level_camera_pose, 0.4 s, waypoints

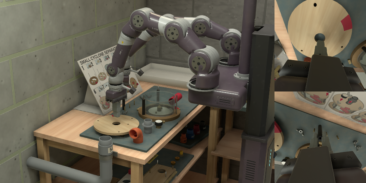R -68 790 2138, 0 100 0, -3 0 100, 14. L -97 787 1888, 1 100 0, 62 0 79, 0. Base. Camera 876, 0 34 94, 100 0 0
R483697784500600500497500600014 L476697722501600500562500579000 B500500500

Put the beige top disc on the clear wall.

R483691784500600500497500600000
